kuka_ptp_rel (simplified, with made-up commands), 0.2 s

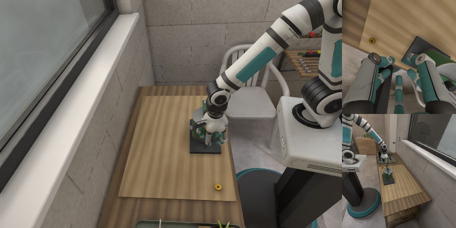R joints -20 10 129 -1 40 123, 431 131 201, 0 -1 -100, -23 -97 1, 42, tips 0 -29 147, 27 -9 146, 17 24 147, -17 23 147, -28 -9 147. Torso joints 728. Base. Camera 411 694 903, 23 -67 -70, -96 -27 -6

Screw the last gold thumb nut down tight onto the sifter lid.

PTP_REL {A1 -3.79, A2 2.71, A3 0.53, A4 0.14, A5 -3.05, A6 -15.90}
GRIP(42.8)
